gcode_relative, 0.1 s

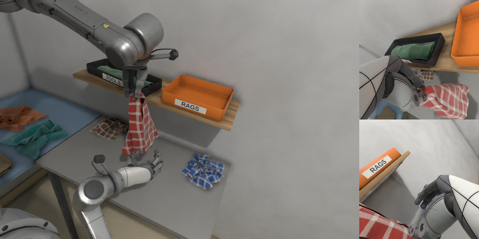R 524 -107 230, 94 29 -18, 29 -96 0, 43, tips 14 21 134, 25 80 135, 6 81 135, -12 81 131. L 569 -28 424, -9 0 -100, -71 -71 6, 0, tips 18 -45 133, 26 -58 135, 6 -59 136, -11 -53 132. Base. Camera 62 -352 752, 78 25 -57, 38 -91 13

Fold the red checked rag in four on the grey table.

T1 G91 G1 X5.7 Y2.7 Z-1.5 A0.0 B-0.1 C-0.4 S43.5
